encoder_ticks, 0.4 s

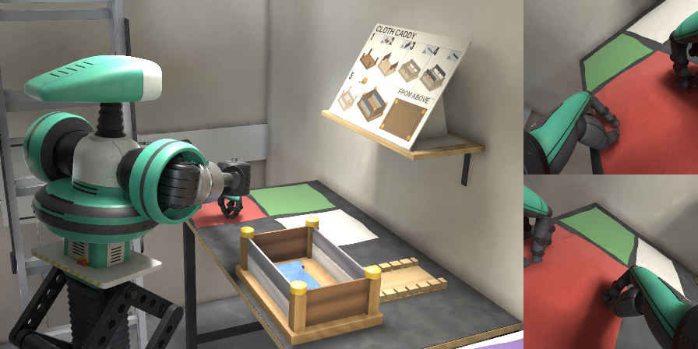R joints 82 -6 -97 56 -139 79 -73, 601 84 815, 8 8 -99, 85 -53 3, 0, tips 12 43 124, 24 47 125, 6 57 125, -10 40 66, -21 39 60. L joints 74 31 -69 45 92 -49 -28, 687 223 816, -5 -9 -99, -85 53 -1, 13, tips 15 -32 124, 23 -47 125, 6 -73 125, -10 -40 63, -21 -39 57. Torso joints 242. Base. Camera -912 -1162 1660, 76 56 -34, 60 -80 2
2984,1983,943,2688,462,2942,1216,0,12,43,124,24,47,125,6,57,125,-10,40,66,-21,39,60,2889,2400,1260,2558,3100,1488,1730,13,15,-32,124,23,-47,125,6,-73,125,-10,-40,63,-21,-39,57,242,0,0,2048

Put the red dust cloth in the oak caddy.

2981,1981,942,2683,462,2939,1215,0,16,51,122,22,44,123,6,52,123,-10,40,66,-21,39,60,2890,2398,1261,2554,3102,1487,1727,7,15,-34,124,23,-47,124,6,-66,125,-10,-40,66,-21,-39,60,242,0,0,2048
